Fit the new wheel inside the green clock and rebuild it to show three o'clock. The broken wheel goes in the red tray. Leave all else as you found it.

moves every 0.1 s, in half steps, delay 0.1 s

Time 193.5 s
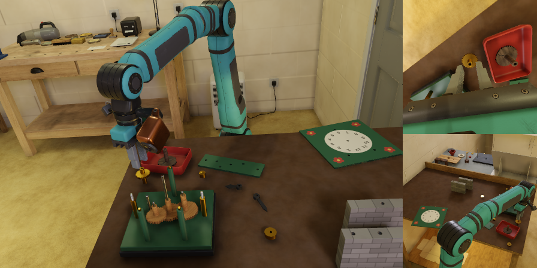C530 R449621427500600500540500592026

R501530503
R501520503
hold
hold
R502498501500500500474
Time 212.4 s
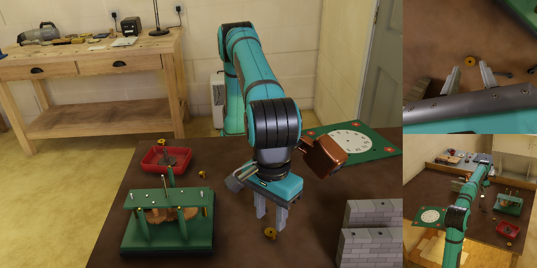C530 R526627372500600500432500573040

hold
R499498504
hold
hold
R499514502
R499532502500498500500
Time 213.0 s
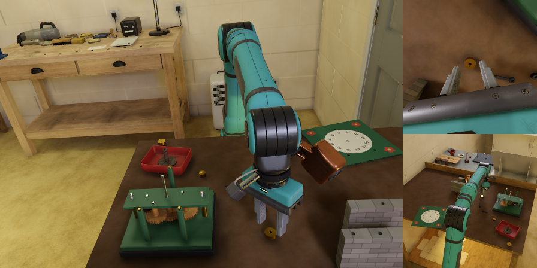C530 R526629372500600500431500572040

R499540502
R497534501
R499520504
hold
hold
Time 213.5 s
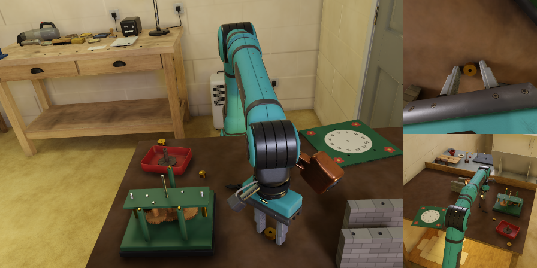C530 R526636372500600500430500572040

R499498502500500500460
hold
hold
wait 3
R497466503498498499500
R495434503498492499500
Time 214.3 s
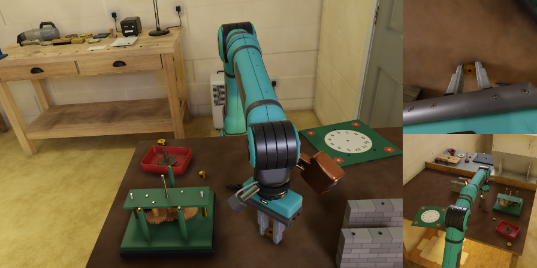C530 R526636372500600500430500572024

R487396506498486499500
R475378511500480500500
R456374517500478500500
R437380523500476500500
R413398532499474502500
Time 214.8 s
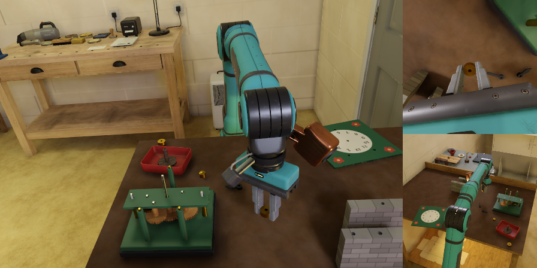C530 R521615374501600500422501563024

R396418539499474502500
R382444543501476503500
R377468545502478501500
R394504538502480501500
R416532531500482500500
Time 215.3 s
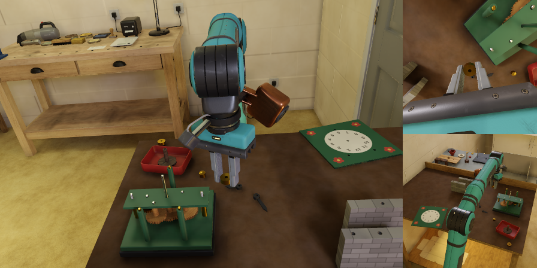C530 R500602381500600500413500548024

R451544520499488502500
R475542511499492502500
R494526504
R499514502
R501502503
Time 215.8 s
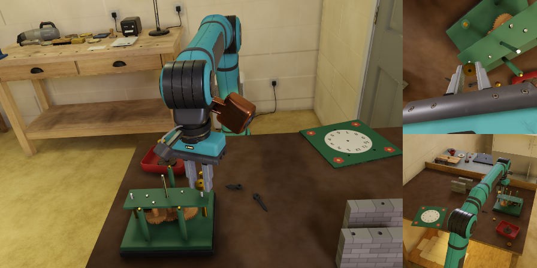C530 R491609384500600500409500542024

hold
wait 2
R499502502
R499506502
R499510502
R501510503
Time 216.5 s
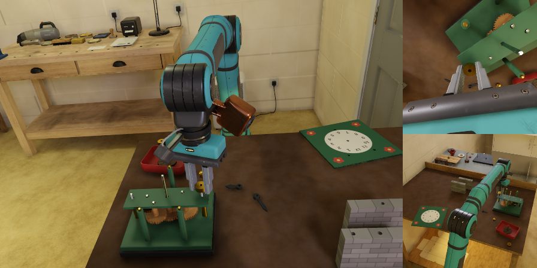C530 R491611384500600500409500542024

R501510503
R501508503
hold
hold
hold
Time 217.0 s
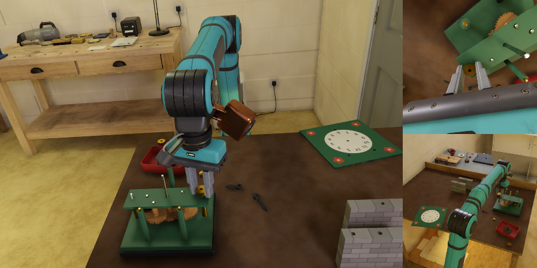C530 R491613384500600500409500542024

R499498502500544500500
R499498502500590500500
R500498500500626500500
R500498500500636500500
R500498500500638500500
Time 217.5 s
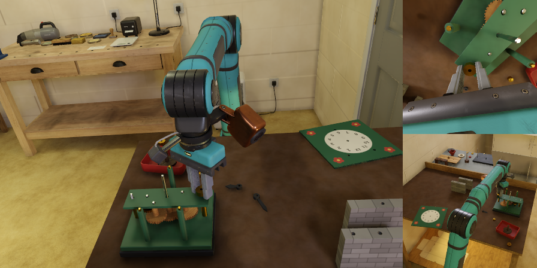C530 R491613384500600500439500579024

R500498500500640500500
R500498500500640500500
R500498500500640500500
R500500500500640500500
R500500500499640502500
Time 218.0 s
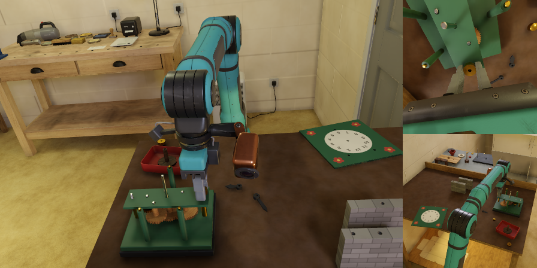C530 R491613384500600500534500594024

R500500500499642502500
R497498501499640502500
R497498501499640502500
R497498501499640502500
R497498501499640502500
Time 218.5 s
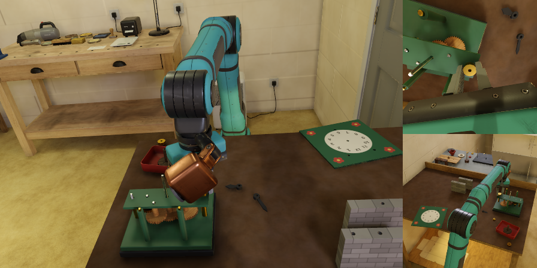C530 R491613384500600500598500522024

R499498502499640502500
R499500502500640500500
R499500502500642500500
R499498502502642501500
R499498502502640501500
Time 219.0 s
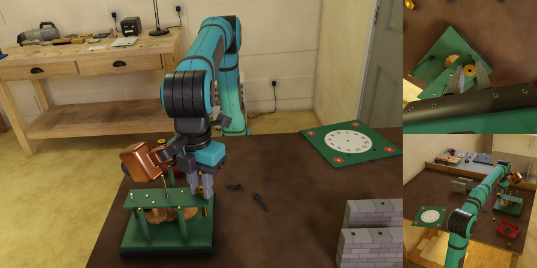C530 R491613384500600500570500429024

R499498502502640501500
R499498502500640500500
R499498502500640500500
R499500502502640501500
R499500502502640501500
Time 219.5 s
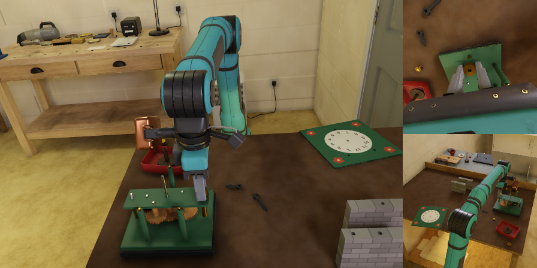C530 R491613384500600500478500403024

R499500502500640500500
R501500503500640500500
R501498503500640500500
R501498503501620498500
R499498502500578500500
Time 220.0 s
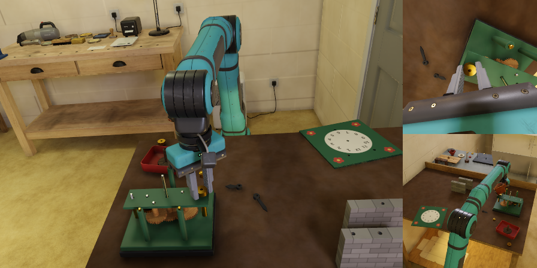C530 R491613384500600500406500466024

R499498502500538500500
hold
hold
hold
R499498502500454500510
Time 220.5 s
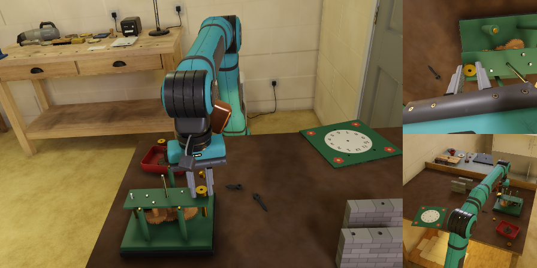C530 R491613384500600500400500491024

R500498500500410500508
R500496500500372500500
R502496501500362500500
R501496503500358500500
R501496503500358500500
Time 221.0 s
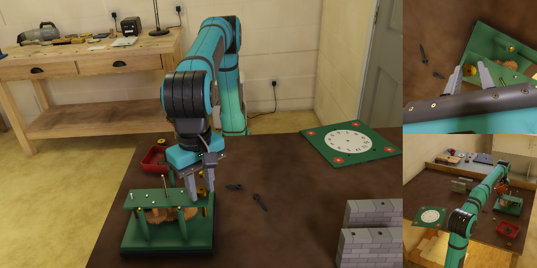C530 R491613384500600500429500429032

R499496502500358500500
R499498502500358500500
R499498502500358500500
R501498503498358499500
R501496503498358499500
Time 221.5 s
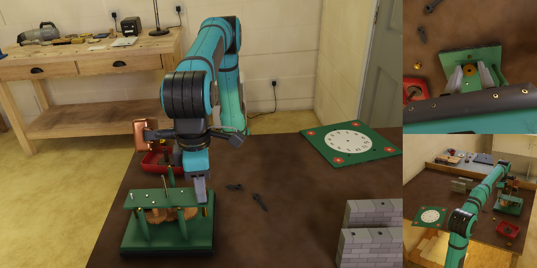C530 R491613384500600501523501403032

R501496503498358499500
R499496502497358501500
R499498502497358501500
R499498502498358499500
R501498503500358500500
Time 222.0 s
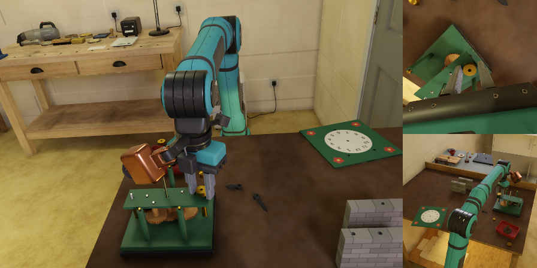C530 R491613384500600500595500469032

R499498502500358500500
R499498502500358500500
R499496502500358500500
R499498502501358498500
R501498503501358498500
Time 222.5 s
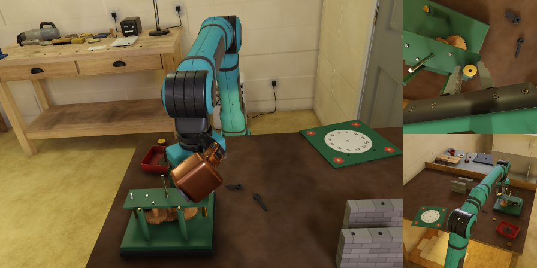C530 R491613384499600500576501565032

R501498503501358498500
R501498503500358500500
R499496502500358500500
R499498502500358500500
R499498502501358498483
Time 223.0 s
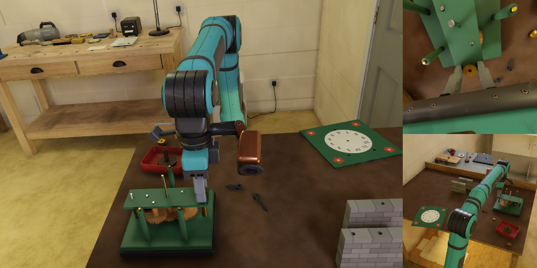C530 R491613384499600500485500599032

R499498502501386498500
R501496503501430498500
hold
hold
R499498502500528500500
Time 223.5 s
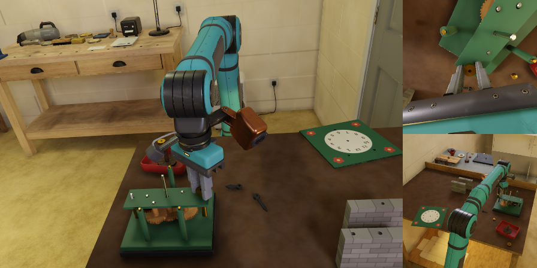C530 R491613384500600500431500572024

R499498502500572500500
R499498502500612500500
R499498502500634500500
R499498502500640500500
R499498502500642500500
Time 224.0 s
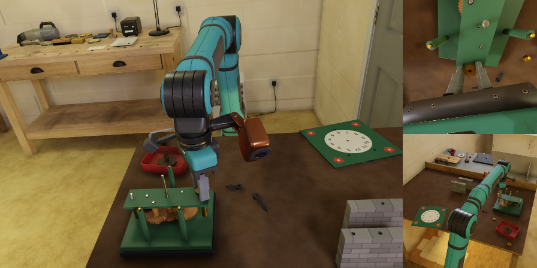C530 R491613384500600500485500599024

R499498502500642500500
R499498502500642500500
R499498502500642500500
R500498500500642500500
R500498500500642500500
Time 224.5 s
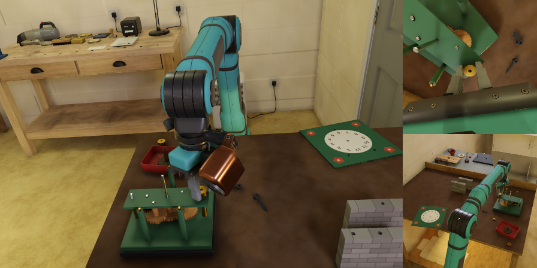C530 R491613384500600500576500565024

R500498500500642500500
R500498500500642500500
R500498500500642500500
R500498500500642500500
R499498502500642500500
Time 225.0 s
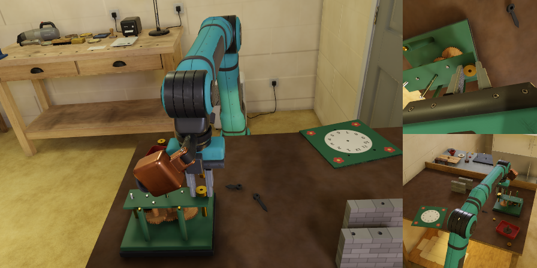C530 R491613384500600500595500469024

R499498502500642500500
R499498502502642501500
R499498502502642501500
R499498502500642500500
R499498502500642500500
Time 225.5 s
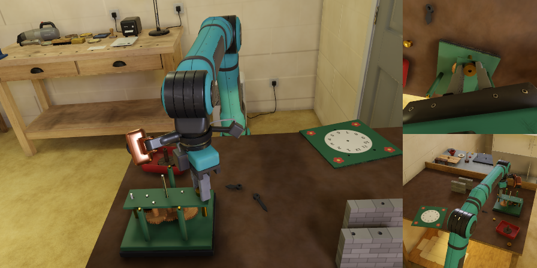C530 R491613384500600500524500403024

R499498502500642500500
R499498502502642501500
R499498502500642500500
R499498502500642500500
R499498502500642500500
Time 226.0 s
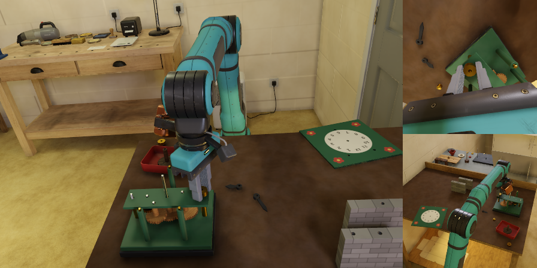C530 R491613384500600500430500429024

R499498502500630500500
R499498502500588500500
R499496502500546500500
hold
hold
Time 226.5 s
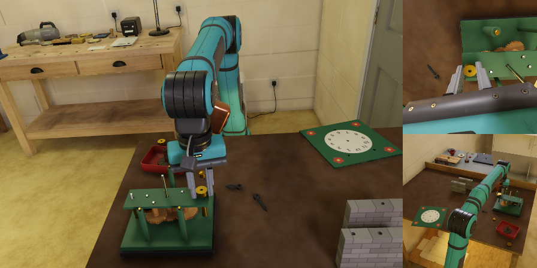C530 R491613384500600500400500490024

hold
hold
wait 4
R499496502500454500510
R499496502500408500507
R499496502500372500500
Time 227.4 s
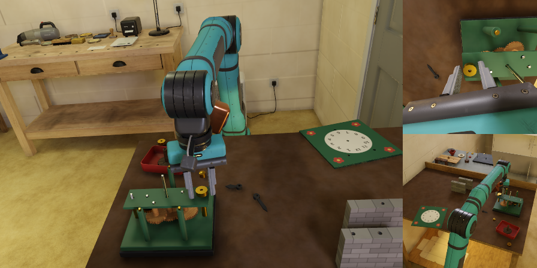C530 R491613384500600500404500471032

R499498502500362500500
R501498503500360500500
R501498503500358500500
R501496503500358500500
R499496502500358500500
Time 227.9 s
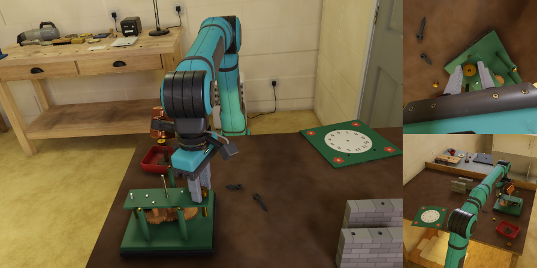C530 R491613384500600500473501404031

R499496502500358500500
R499498502500358500500
R501498503498358499500
R501498503498358499500
R501496504498358499500
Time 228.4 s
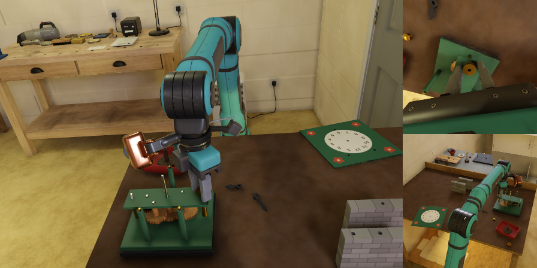C530 R491613384500600501568500426031

R499496502498358499500
R499498502498358499500
R499498502498358499500
R499498502498358499500
R501496503500358500500
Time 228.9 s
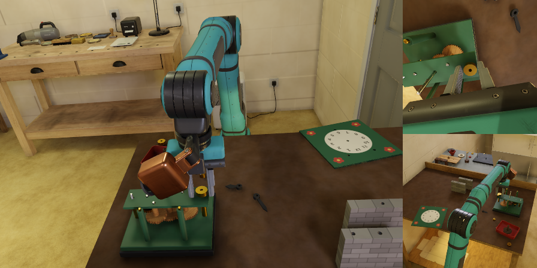C530 R491613384500600500596500529031

R501498503500358500500
R501498503500358500500
R499498502500358500500
R499498502501358498500
R499498502501358498500
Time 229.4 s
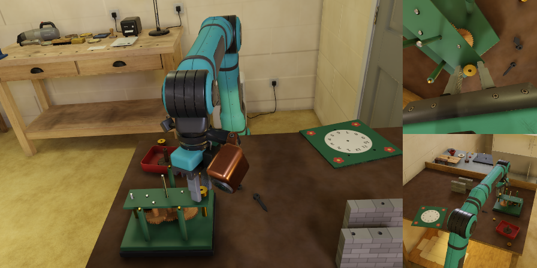C530 R491613384499600500535500594031

R499498502501358498500
R499496502500358500500
R501496503500358500483
R501498503500386500500
R501498503500430500500
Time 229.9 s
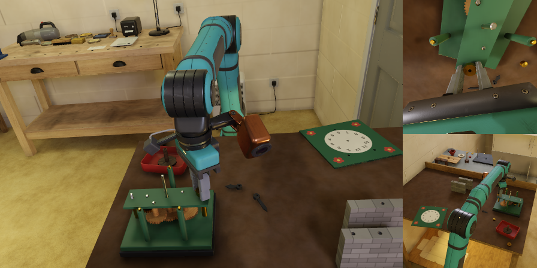C530 R491613384500600499441500581024

hold
hold
R501498503501528498500
R499498502501572498500
R499498502500614500500
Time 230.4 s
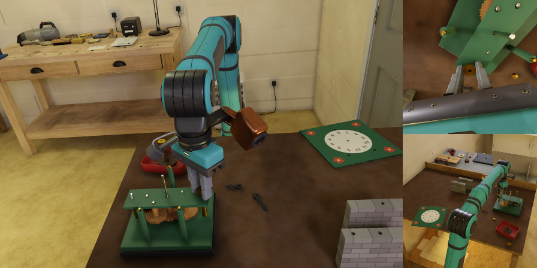C530 R491613384500600500441500581024

R499498502500634500500
R501498503500640500500
R501498503500642500500
R501498503500642500500
R499498502500642500500
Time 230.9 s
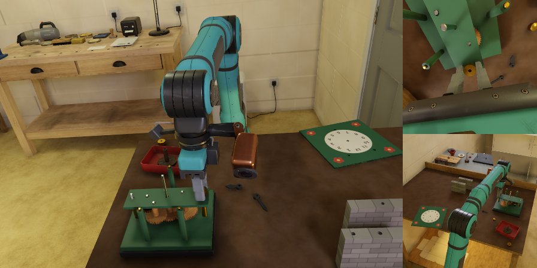C530 R491613384500600500535500594024

R499498502500642500500
R499498502500642500500
R500498500499642502500
R500498500499642502500
R500498500500642500500
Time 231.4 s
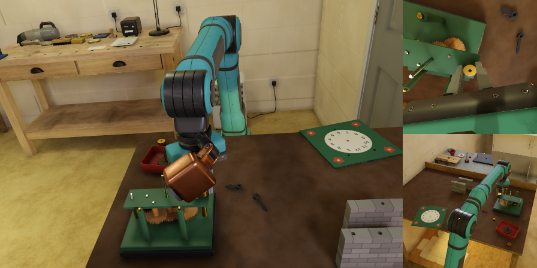C530 R491613384500600500598500519024

R500498500500642500500
R500498500500642500500
R500498500500642500500
R499498502500642500500
R497498501502642501500
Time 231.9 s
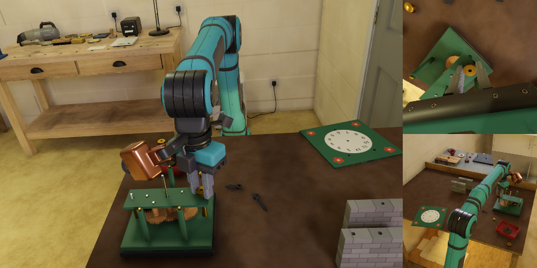C530 R491613384500600500568500427024

R497498501502642501500
R497498501502642501500
R497498501501642503500
R497498501501642503500
R497498501502642501500
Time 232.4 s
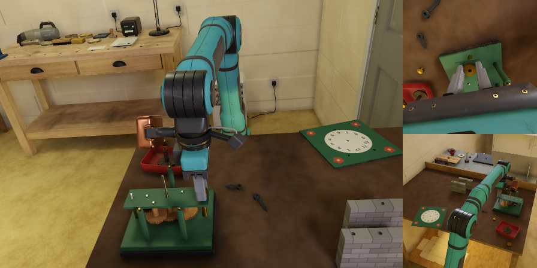C530 R491613384500600500473500404024

R499498502500642500500
R499498502500642500500
R499498502500642500500
R499498502500628500500
R499498504500588500500
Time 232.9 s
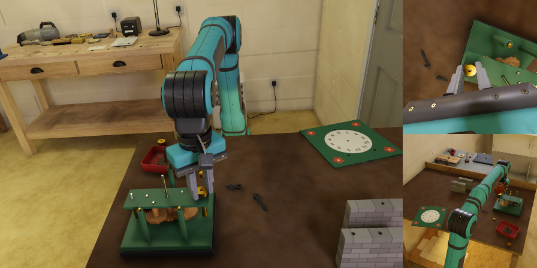C530 R491613384500600500404500471024

R499498504500546500500
hold
hold
hold
R499498502500454500510
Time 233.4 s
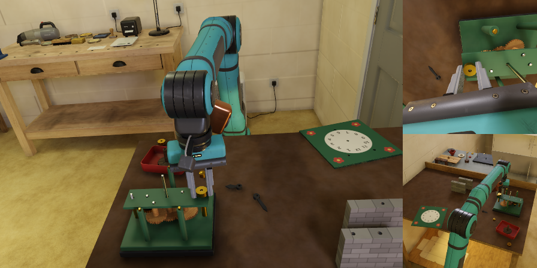C530 R491613384500600500400500491024

R499498502500408500508
R499498502500370500500
R499498502500360500500
R501498503500358500500
R501498503500358500500
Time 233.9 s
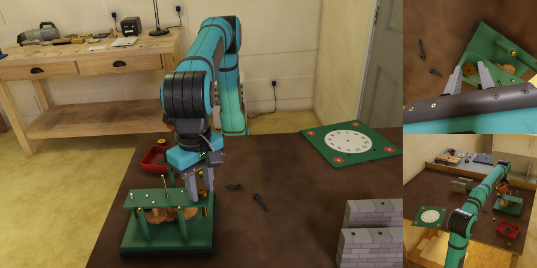C530 R491613384500600500437500422032

R501496503500358500500
R499496502500358500500
R499496502500358500500
R499498502498358499500
R501498503498358499500
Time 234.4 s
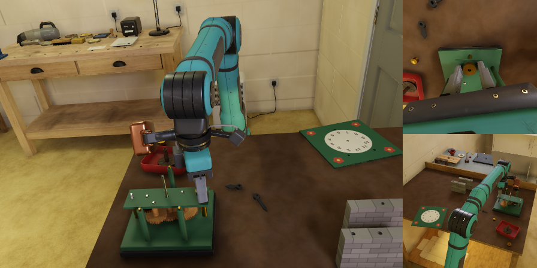C530 R491613384500600501533501406032

R501498503498358499500
R501496503497358501500
R499498502498358499500
R499496502498358499500
R499498502500358500500
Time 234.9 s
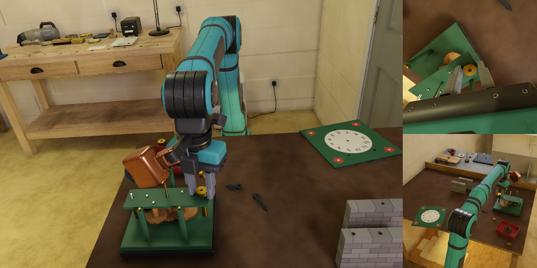C530 R491613384500600500598500479032

R499498502500358500500
R501498503500358500500
R501498503500358500500
R499496502498358499500
R499496502499358497500
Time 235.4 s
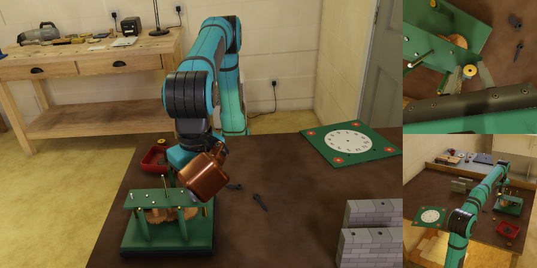C530 R491613384499600500569501572032

R499498502501358498500
R499498502501358498500
R501498503500358500500
R501496503500358500500
R501498503500360500482
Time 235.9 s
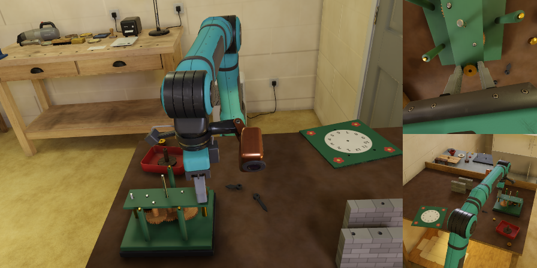C530 R491613384500600499475501597032

R499498502500388500500
R499498502500430500500
hold
hold
R499498502500528500500
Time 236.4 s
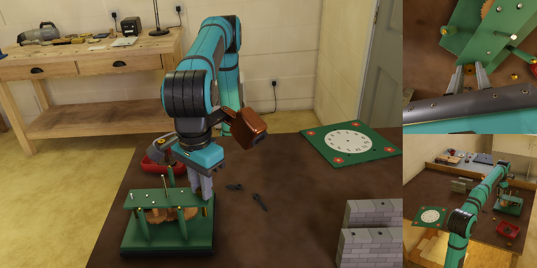C530 R491613384500600499431501572024

R499498502500572500500
R499498502500612500500
R499498502500634500500
R499498502500640500500
R499498502500642500500
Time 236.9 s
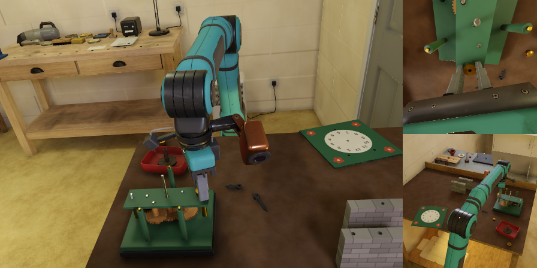C530 R491613384500600500495500600024

R499498502500642500500
R499498502500642500500
R499498502500642500500
R499498502500642500500
R499498502500642500500
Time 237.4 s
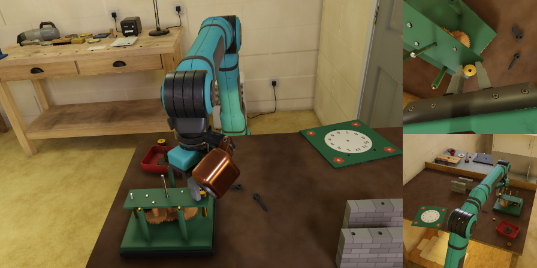C530 R491613384500600500582500557024

R499498502500642500500
R499498502500642500500
R499498502499642502500
R499498502500642500500
R499498502500642500500
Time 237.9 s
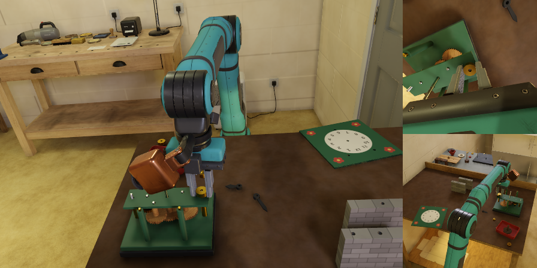C530 R491613384500600500592500460024

R499498502502642501500
R499498502502642501500
R499498502502642501500
R499498502502642501500
R499498502502642501500
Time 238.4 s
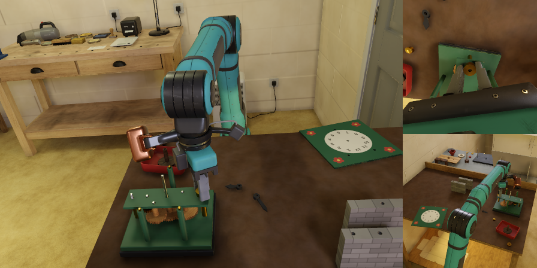C530 R491613384500600500514500401024

R499498502502642501500
R499498502502642501500
R499498502502642501500
R499498502500642500500
R499498502500642500500
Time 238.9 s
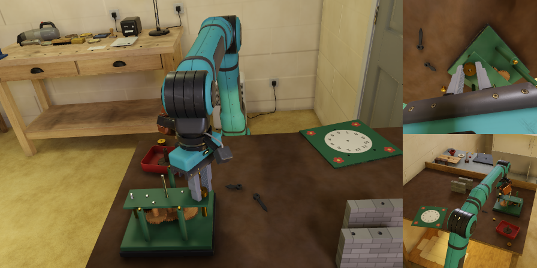C530 R491613384500600500423500436024

R499498502500628500500
R499498502500588500500
R499498502500546500500
hold
hold
